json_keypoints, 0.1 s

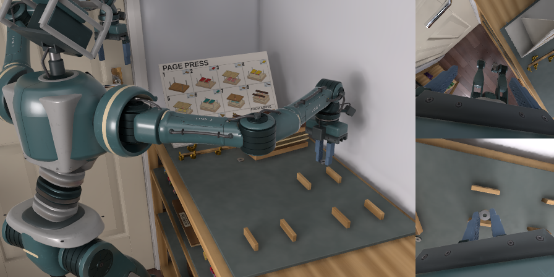R 433 -597 85, 0 0 -100, -28 -96 0, 22. L 389 150 310, 0 0 -100, 0 -100 0, 110. Base. Camera -705 -947 708, 75 50 -43, 54 -84 -4
{"right": {"points": [432.1, -597.3, 204.9, 438.6, -577.2, 84.9, 426.6, -617.7, 84.9]}, "left": {"points": [388.5, 150.1, 429.9, 388.6, 85.1, 309.9, 388.5, 215.1, 309.9]}, "base": [0.0, 0.0, 0.000]}

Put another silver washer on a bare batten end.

{"right": {"points": [429.5, -611.8, 255.9, 439.3, -595.9, 135.9, 420.6, -628.3, 135.9]}, "base": [0.0, -0.1, 0.000]}
